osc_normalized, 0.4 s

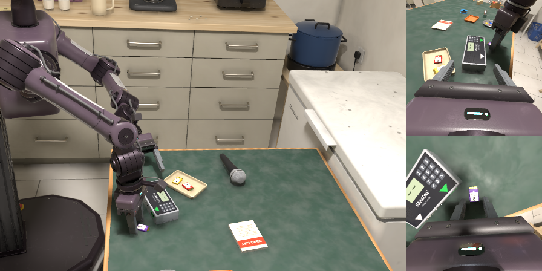R 285 -546 14, 11 -6 -99, -51 -86 0, 41. L 348 -373 55, 13 -90 -40, -99 -14 -1, 94. Camera 90 -1464 897, 31 79 -53, 94 -32 8

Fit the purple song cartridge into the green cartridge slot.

[0.000, 0.000, 0.000, 0.000, 0.000, 0.000, 0.99, 0.000, 0.000, 0.000, 0.000, 0.000, 0.000, -0.70]
